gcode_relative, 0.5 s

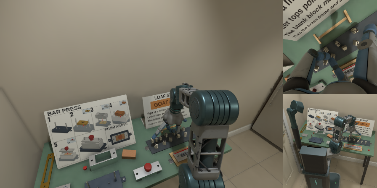R 440 -305 860, 9 -2 -100, -99 -5 -9, 0, tips 0 -12 154, 122 0 140, 0 7 152, -120 0 141. Base. Camera 20 120 1474, 74 -41 -53, -48 -88 0

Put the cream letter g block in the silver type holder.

G91 G1 X15.8 Y7.8 Z-20.0 A1.1 B4.7 C-6.8 S18.4
